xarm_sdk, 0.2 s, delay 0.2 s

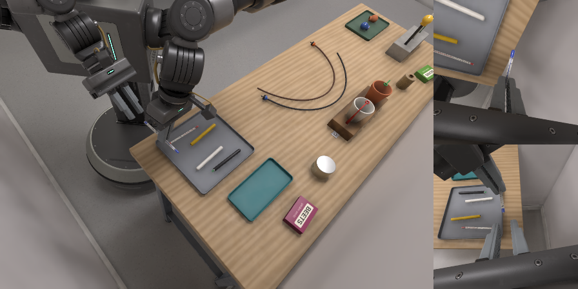R 373 194 169, 46 57 -68, 82 -58 7, 18. L 429 276 157, 21 -20 -96, 81 -51 28, 5. Camera 758 361 700, -50 8 -86, -4 99 11
right.set_servo_cartesian([373.4, 193.7, 168.6, 174.5, -46.5, 58.8])
right.set_gripper_position(138)
left.set_servo_cartesian([429.2, 276.1, 157.5, 163.6, 3.1, 56.9])
left.set_gripper_position(35)

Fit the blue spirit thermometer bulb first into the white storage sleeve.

right.set_servo_cartesian([393.1, 220.5, 161.1, 174.6, -46.5, 58.7])
left.set_servo_cartesian([429.5, 276.7, 157.2, 163.6, 3.1, 56.9])
left.set_gripper_position(0)
